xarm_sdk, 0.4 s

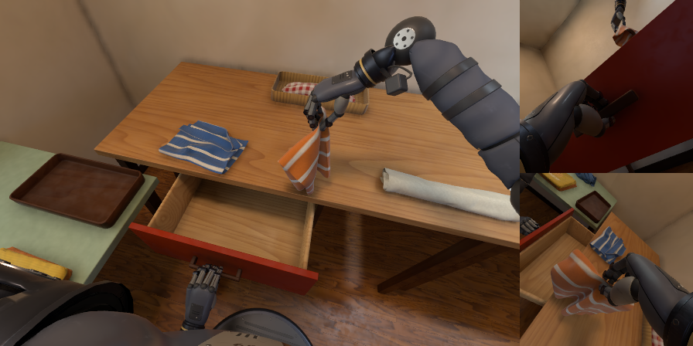R 575 -15 1048, -1 1 -100, -1 100 1, 0, tips 18 44 122, 22 60 125, 4 59 125, -12 55 122, -27 56 109. L 266 186 697, 91 2 -41, -41 1 -91, 3, tips 16 -34 123, 20 -54 125, 6 -49 124, -12 -56 121, -27 -61 109. Base. Head 15 52. Camera 125 20 1408, 59 16 -79, 26 -97 0
right.set_servo_cartesian([574.8, -14.6, 1048.0, 179.4, -0.4, -179.6])
right.set_gripper_position(0)
right.move_thumb(18.3, 44.2, 121.6)
right.move_index(21.9, 59.5, 125.2)
right.move_middle(4.2, 58.9, 124.7)
right.move_ring(-12.3, 55.0, 121.7)
right.move_little(-27.2, 56.1, 109.2)
left.set_servo_cartesian([266.4, 185.6, 696.7, -114.5, 0.8, -89.2])
left.set_gripper_position(26)
left.move_thumb(15.5, -34.0, 123.3)
left.move_index(20.4, -54.4, 124.6)
left.move_middle(6.0, -49.4, 123.5)
left.move_ring(-12.5, -56.2, 121.0)
left.move_little(-27.4, -60.6, 109.3)
base.move(0.0, 0.0, 0.0)
head.move(14.9, 52.0)

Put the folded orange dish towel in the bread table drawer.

right.set_servo_cartesian([573.1, -14.9, 1049.3, 179.4, -0.3, -179.6])
right.move_thumb(18.6, 63.2, 112.4)
right.move_index(20.5, 44.7, 119.1)
right.move_middle(4.5, 52.0, 121.7)
right.move_ring(-12.1, 54.8, 121.3)
right.move_little(-27.3, 56.7, 109.2)
left.set_servo_cartesian([248.8, 183.1, 698.6, -114.3, 0.1, -89.4])
left.set_gripper_position(0)
left.move_thumb(20.8, -73.2, 101.5)
left.move_index(19.3, -31.4, 113.0)
left.move_middle(5.3, -41.7, 119.3)
left.move_ring(-12.0, -51.3, 119.0)
left.move_little(-26.8, -56.2, 108.4)
